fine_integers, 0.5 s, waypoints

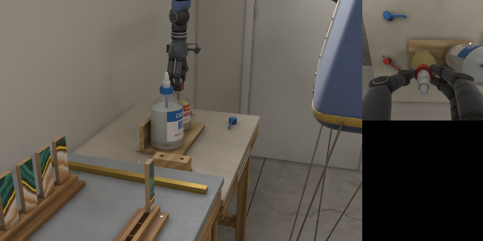R 709 -168 203, 1 0 -100, -4 100 0, 31, tips 0 -27 176, 15 26 178, -15 26 178. Base. Camera 75 1331 667, 36 -86 -36, -92 -38 0
70873,-16827,20290,-565,31308,-16,3088,0,-2737,17598,1517,2591,17779,-1517,2612,17754,0,0,0

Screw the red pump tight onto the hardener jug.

70718,-16728,20315,14268,27897,66,1623,0,-1349,17135,1517,1448,17448,-1517,1503,17405,3,3,5
